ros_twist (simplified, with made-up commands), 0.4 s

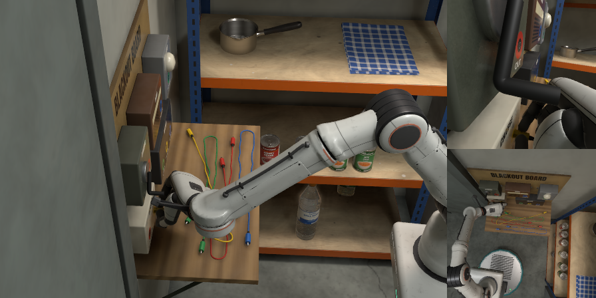R 786 7 71, 53 -11 -84, 7 -98 17, 0, tips 23 52 154, 26 79 157, 9 64 89, -14 61 80, -31 59 72. Base. Camera 492 1005 1160, 10 -75 -65, -99 -14 1

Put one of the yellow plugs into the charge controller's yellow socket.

twist: {linear: {x: -0.005, y: 0.001, z: 0.008}, angular: {x: 0.00, y: 0.00, z: 0.00}}
gripper: {position: 0.004}
thumb: {thumb_x: -0.003, thumb_y: -0.011, thumb_z: 0.000}
index: {index_x: -0.003, index_y: 0.012, index_z: 0.000}
middle: {middle_x: 0.000, middle_y: 0.000, middle_z: 0.000}
ring: {ring_x: 0.000, ring_y: 0.000, ring_z: 0.000}
little: {little_x: 0.000, little_y: 0.000, little_z: 0.000}
cmd_vel: {linear: {x: 0.001, y: 0.000}, angular: {z: 0.000}}
